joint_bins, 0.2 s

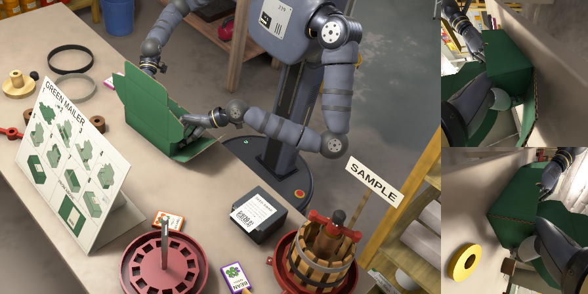R joints 24 43 -42 104 63 -33 -82, 563 -134 37, 79 8 -61, -10 100 1, 17, tips 12 36 122, 21 69 125, 4 66 124, -12 63 121, -27 65 109. L joints 23 35 -53 114 13 -44 -35, 524 70 27, 78 12 -62, -13 99 4, 0, tips 14 -42 123, 17 -55 126, 4 -54 125, -12 -52 122, -27 -53 108. Torso joints 688. Base. Camera 1146 916 1140, -47 -50 -73, -79 61 10

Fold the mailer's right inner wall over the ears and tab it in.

128 126 126 123 131 132 123 5 127 125 130 128 130 130 128 130 129 128 128 128 128 128 128 129 128 128 127 129 128 128 0 128 128 128 128 128 128 128 128 128 128 128 128 128 128 128 128 128 128 128
